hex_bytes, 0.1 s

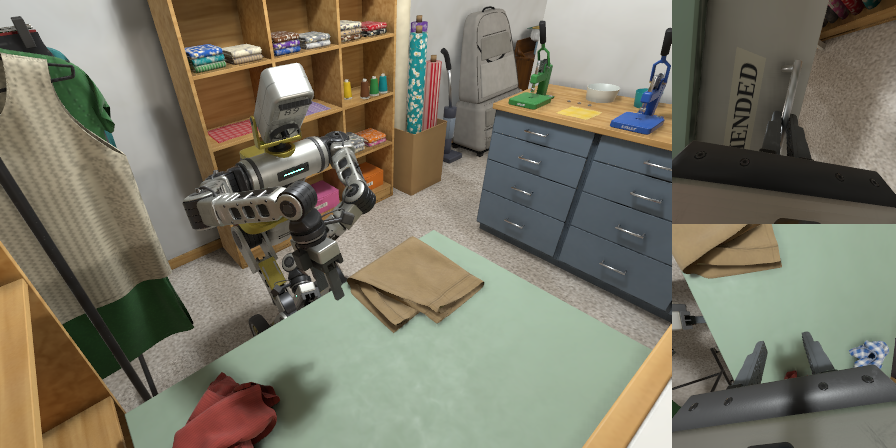R -51 561 571, 23 96 -15, 59 -26 -77, 50. L -120 860 717, 31 48 -82, -30 87 40, 9. Base. Camera 1523, -4 57 82, 100 7 0

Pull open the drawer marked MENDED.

8008008008008008008C680880A7E6800800800FFF800800800
